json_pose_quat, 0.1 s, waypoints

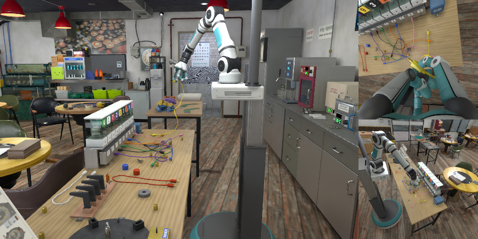R 437 -381 1268, 38 17 -91, -83 -36 -42, 39, tips 0 28 100, 13 -4 144, 16 22 108, -16 22 109, -12 3 143. Base. Camera 183 1751 1418, 10 -97 -21, -99 -11 -1
{"arm": {"position": [0.437, -0.381, 1.268], "rotation": [0.183, -0.815, 0.537, -0.115], "gripper": 0.039, "thumb": [0.000, 0.028, 0.100], "index": [0.013, -0.004, 0.144], "middle": [0.016, 0.022, 0.108], "ring": [-0.016, 0.022, 0.109], "little": [-0.012, 0.003, 0.143]}, "base": [0.000, 0.000, 0.000]}

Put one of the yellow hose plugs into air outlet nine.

{"arm": {"position": [0.453, -0.412, 1.227], "rotation": [0.169, -0.789, 0.578, -0.122], "thumb": [0.000, 0.027, 0.099], "index": [-0.001, 0.001, 0.135], "little": [0.001, 0.001, 0.135]}, "base": [-0.001, 0.000, 0.000]}
